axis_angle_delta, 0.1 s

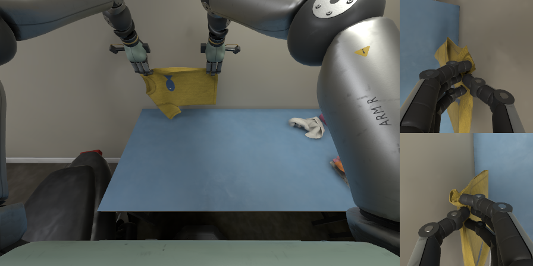R 777 -58 323, 44 0 -90, -90 0 -44, 0, tips 0 -4 143, 23 0 143, 0 13 148, -23 2 144. L 774 254 324, 44 1 -90, 90 0 44, 0, tips 0 3 142, 23 -2 144, 0 -14 147, -23 -5 145. Base. Head 0 49. Camera 135 2 601, 66 0 -75, 0 -100 0

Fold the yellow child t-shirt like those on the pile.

right position: -1.2 0.0 -0.8; rotation: 0.50 0.85 -0.18 0.1; thumb: 0.0 1.1 -0.5; index: 0.0 0.1 0.0; middle: 0.0 -1.4 -0.5; ring: 0.0 -0.2 -0.1
left position: -1.1 -0.1 -0.8; rotation: -0.34 0.94 0.03 0.1; thumb: 0.0 -1.0 -0.5; index: 0.0 0.0 0.0; middle: 0.0 1.3 -0.5; ring: 0.0 0.3 -0.1
base: 0.0 0.0 0.0
head: 0.2 0.1
